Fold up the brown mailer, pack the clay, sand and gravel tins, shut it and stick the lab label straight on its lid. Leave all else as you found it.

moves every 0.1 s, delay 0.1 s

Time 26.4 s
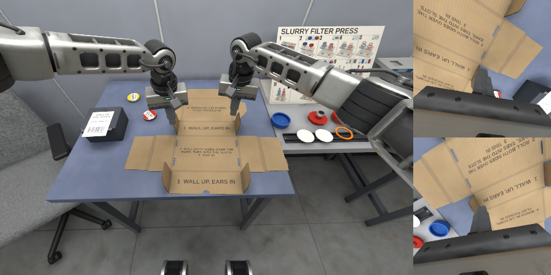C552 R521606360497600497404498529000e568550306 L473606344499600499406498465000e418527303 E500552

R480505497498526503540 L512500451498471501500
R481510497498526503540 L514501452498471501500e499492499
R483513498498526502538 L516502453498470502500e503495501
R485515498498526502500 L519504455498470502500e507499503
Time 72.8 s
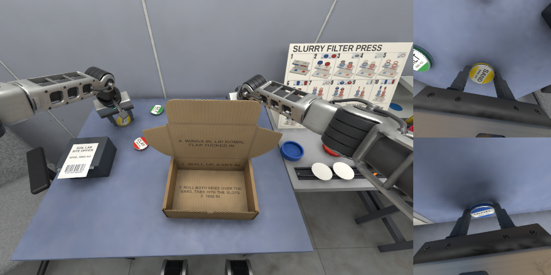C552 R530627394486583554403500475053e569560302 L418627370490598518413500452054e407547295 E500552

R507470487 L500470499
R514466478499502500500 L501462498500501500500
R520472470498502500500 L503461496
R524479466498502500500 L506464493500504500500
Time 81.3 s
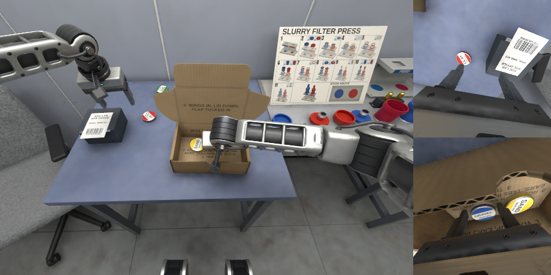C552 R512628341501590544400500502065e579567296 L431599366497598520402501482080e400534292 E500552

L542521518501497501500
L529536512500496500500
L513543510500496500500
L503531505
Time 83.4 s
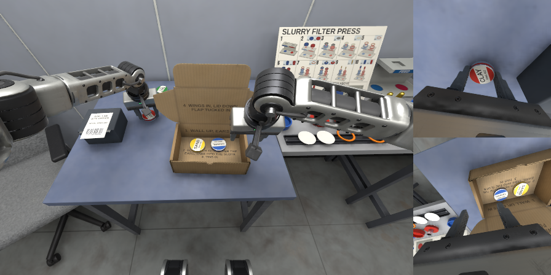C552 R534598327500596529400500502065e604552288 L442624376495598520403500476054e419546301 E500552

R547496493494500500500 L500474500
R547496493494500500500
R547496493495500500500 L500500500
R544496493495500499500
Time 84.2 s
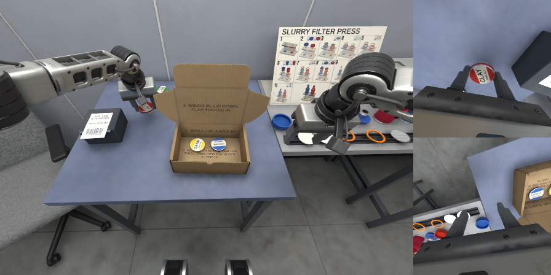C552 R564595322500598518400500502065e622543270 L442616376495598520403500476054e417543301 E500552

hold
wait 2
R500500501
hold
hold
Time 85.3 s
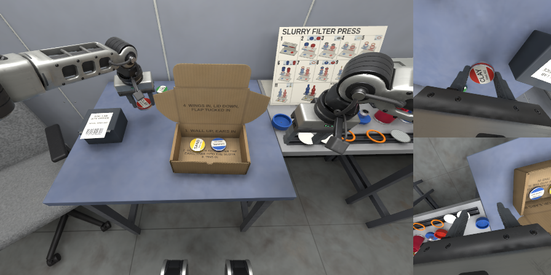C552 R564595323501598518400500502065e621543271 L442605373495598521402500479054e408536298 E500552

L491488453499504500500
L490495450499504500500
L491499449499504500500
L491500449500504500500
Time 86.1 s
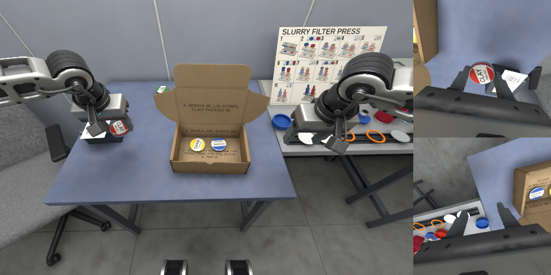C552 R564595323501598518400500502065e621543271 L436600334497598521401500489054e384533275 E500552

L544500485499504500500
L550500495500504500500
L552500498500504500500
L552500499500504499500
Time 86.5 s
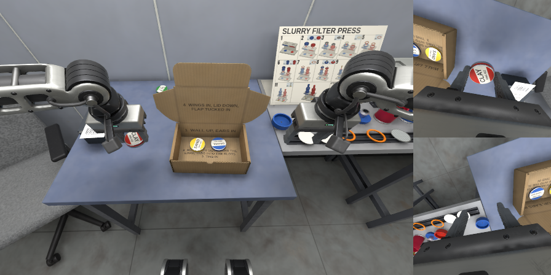C552 R564594323501598518400500502065e621543271 L455599326499598521400499496054e394533287 E500552

L551500499500504499500
L551500499500504499500
L552500499
L552500499
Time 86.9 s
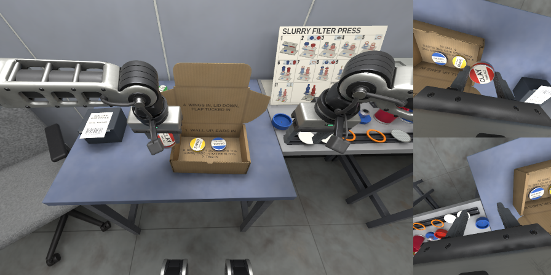C552 R564594323501598518400500502065e621543271 L478599326500598521400500501054e411535299 E500552

L551503500
L547509500
L533525502
L518540505
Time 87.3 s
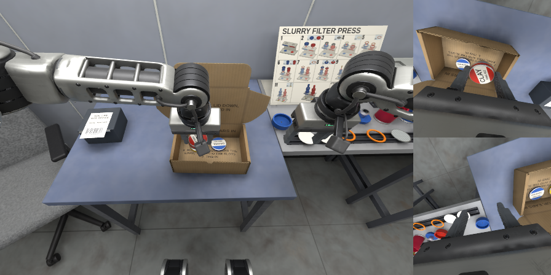C552 R564594323501598518400500502065e621543271 L499602326501598520400500502054e429539306 E500552

L507549506
L501549506
L499539504
L499525503
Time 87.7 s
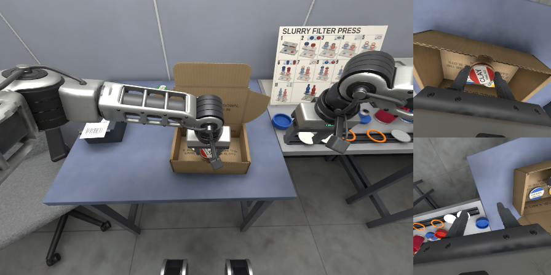C552 R564594323501598518400500502065e621543271 L502622328501598520400500501054e433549305 E500552

L500512501
L500504500500500501512
hold
L499501500500500500500
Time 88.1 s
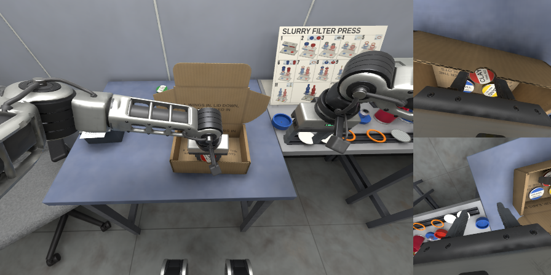C552 R564594323501598518400500502065e621543271 L502627329500598521400500502066e435551305 E500552

L499500500
hold
hold
hold
R498499509494512509500 L500481500
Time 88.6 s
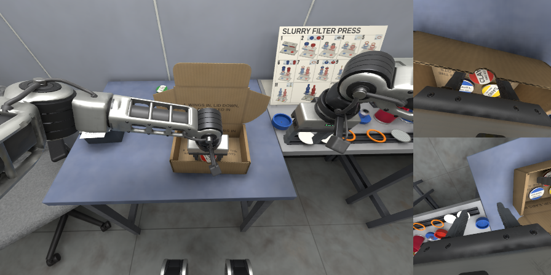C552 R564594323501598518400500502065e621543271 L502627329500598521400500502066e434551304 E500552

R497498519489524517500 L500462498501500500500
R496498524487528520500 L500454496505500500500
R496498523487528519500 L498456493508500500470
R496497523488528519500 L488464494510500499500
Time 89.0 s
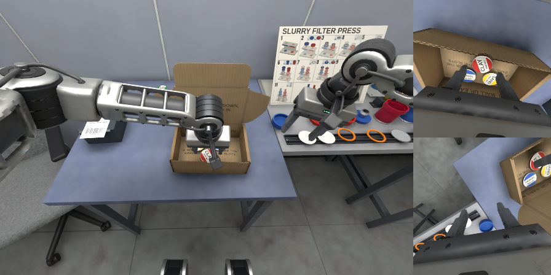C552 R562594330481598505409481536065e619545274 L501612328500597526400500502066e431541306 E500552

R496498523488528520500 L475475495511500500500
R495498523488527520500 L464491498511500500500
R496498523488527519460 L458503501511500500500
R496498523488528519460 L455509501511500500500
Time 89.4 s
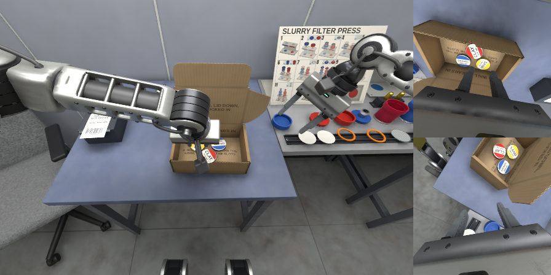C552 R561593339457590500435469569065e617547275 L492603326501592539400500502036e421537304 E500552

R496497523487528519460 L458511501510500500500
R496498523487528519488 L474517504506500500500
R496498523488528520500 L491523507
R496498523488528520500 L499526508
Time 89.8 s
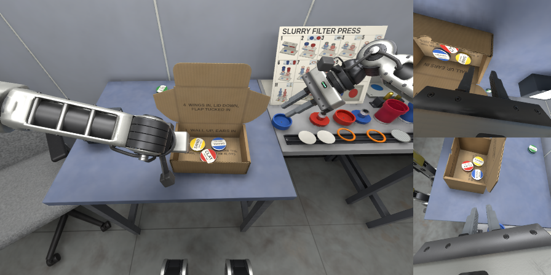C552 R558592351432573508485475596020e615553276 L476609327501586552400500502036e407541296 E500552

R493498522488528519500 L501524507500500500464
R488498520488527519500 L500515505
R485498516489526518500
R481499511493516511500
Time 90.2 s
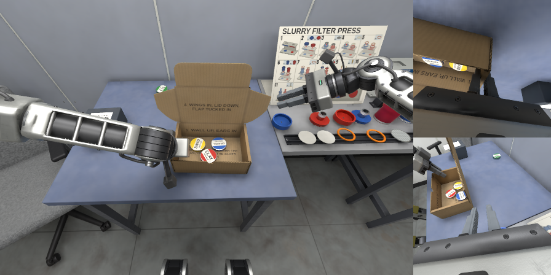C552 R554591360421555527530495595020e614557274 L476617330501585552400500502008e408544297 E500552

R478500507497506504500
R476500505 L500505500
R478500503 L500506500
R487500502
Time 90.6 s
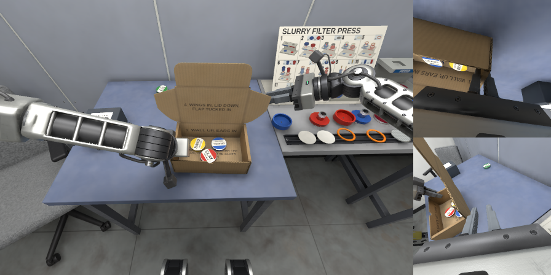C552 R545590362420551533539502592020e612559277 L476617330501585552400500502008e408544297 E500552

hold
hold
R500500482504490500520
R499500465508480499540
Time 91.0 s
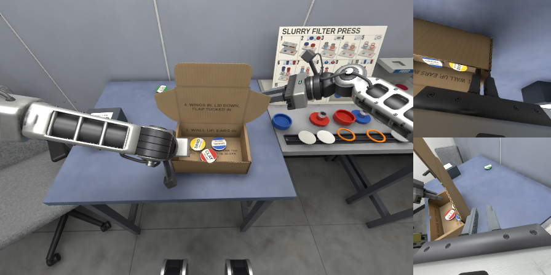C552 R543590362420550532538501593020e612559276 L476617330501585552400500502008e408544297 E500552

R493500467506477499536 L499507500
R484500480502479499500
R474501487499484500500e487500515
R468501488499490500500
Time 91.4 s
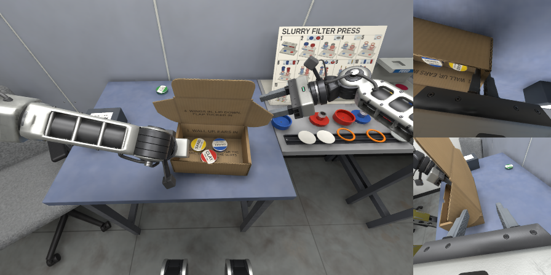C552 R539590350414550510508494600062e610560278 L476617330503585552400501504008e407544296 E500552

R466501492499495500500
R467500498499498500488
R472500504
R478500507500501500479
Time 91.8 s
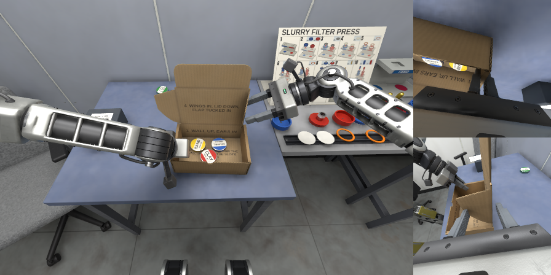C552 R526591347414550503501495600050e605562282 L476618330501585552400500502008e408544297 E500552

R485500508
R491500508500500500490
R496500506500500500478
hold
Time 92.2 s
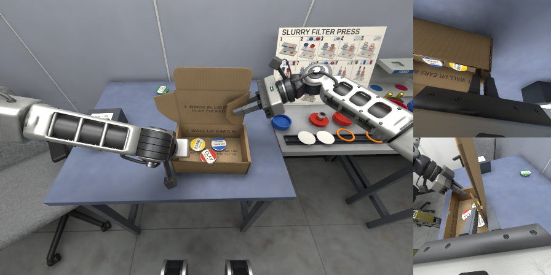C552 R521591350414550504501495600019e602562285 L476617330501585552400500502008e408545297 E500552

R499501501500500500497
hold
hold
L500505500499500500522
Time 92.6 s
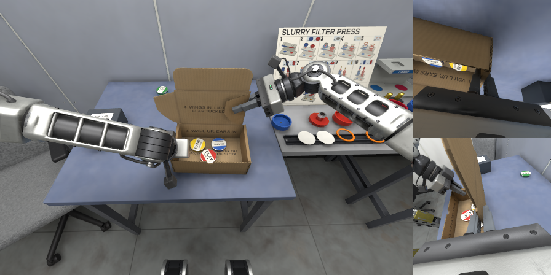C552 R520591350414550503500494600007e602562285 L476617330501585552400500502008e408544297 E500552

L499501499
L500485495
R500501500500501500500 L500471489
L498469489
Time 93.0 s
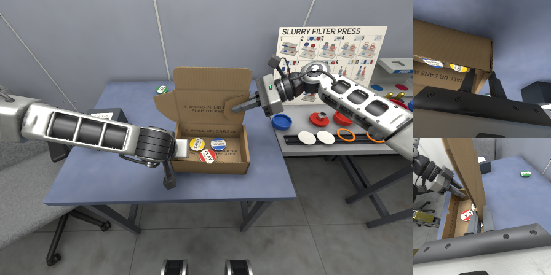C552 R520591350413550503500495600007e602562285 L476616329501586551400500502030e407543296 E500552

L494473493
L487479498499498498500
L481484502497495495500
L477488505492489489500
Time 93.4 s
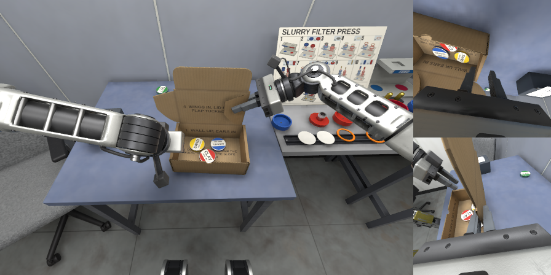C552 R520591350413550504501495600007e602562285 L472603325502586551400503500030e400536292 E500552

L476490506487483482500
L476491507485479478500
L476491508485479478500
L478491511485479478500
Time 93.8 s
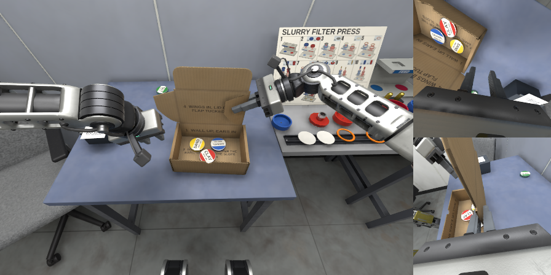C552 R520591350413550504501494600007e602562285 L461599328515592536408526472030e387534279 E500552

L482491515485479478500
L487493520484479478500
L492494524484479478500
R500501500 L497495526485479478500
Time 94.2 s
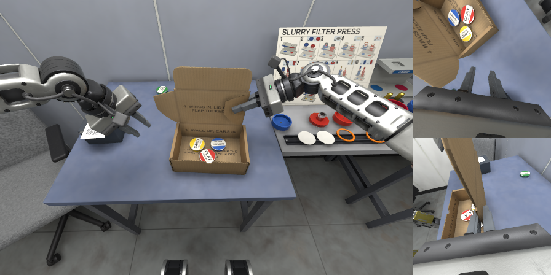C552 R520591350413550504501494600007e602562285 L454595334534591525430542442030e383534273 E500552

L499495526485479478500
L499496526485479478500
L499495526485479478490
L500495526485479477500
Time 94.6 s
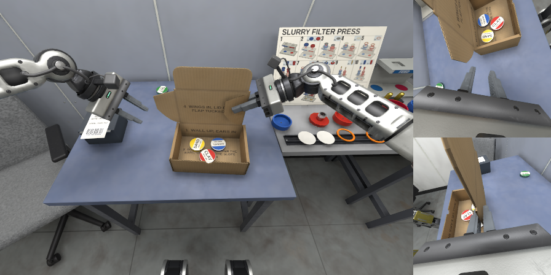C552 R520591350413550504501494600007e602562285 L453593347558579520473542413030e385538275 E500552

L501496526485479478500
L504496526485479478500e507510506
L509496524486479478500
L516497517487481480500
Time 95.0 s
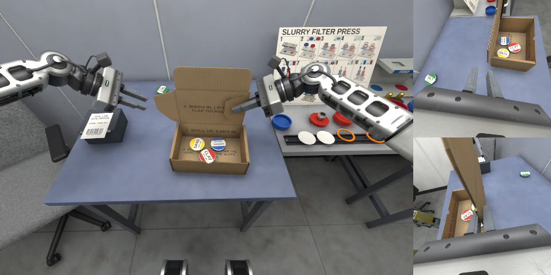C552 R520591350413550504501494600007e602562285 L454591358575561525514523404020e388543278 E500552

L522498510489484483500
L526499505493490490500
L525500500497498496520
L516500485500509500500
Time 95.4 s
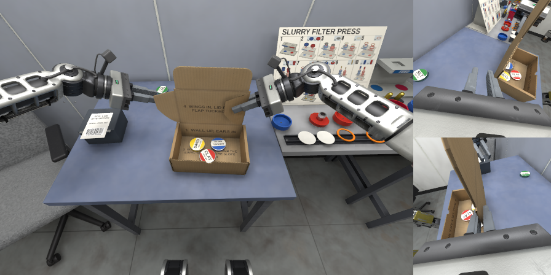C552 R520591350413550504501494600007e602562285 L463590362581548533535504407020e391547280 E500552

L506502472501518501532
L506502473501522501500
L514502480500522501500
L524502483499517502500
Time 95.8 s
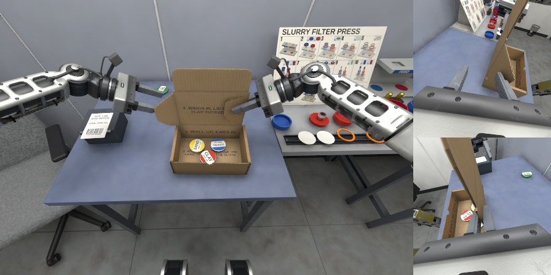C552 R520591349413550502499494600007e602562285 L468590353586549513511506401061e393548283 E500552

L529502485500510501500
L532501489500505500500e510500510
L532501494500502500489e511497512
L528499501e512499511
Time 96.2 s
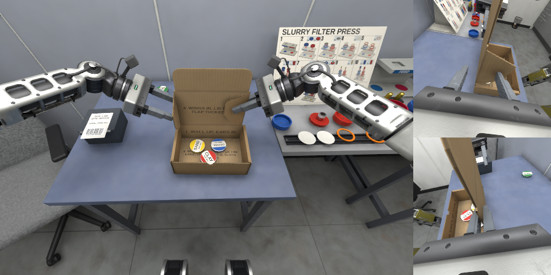C552 R520591350413550502500495600007e602562285 L480591348587550501498505400062e397548287 E500552

L521500505500500500473
L514500507
L509500506500500500490
L504500505500500500478
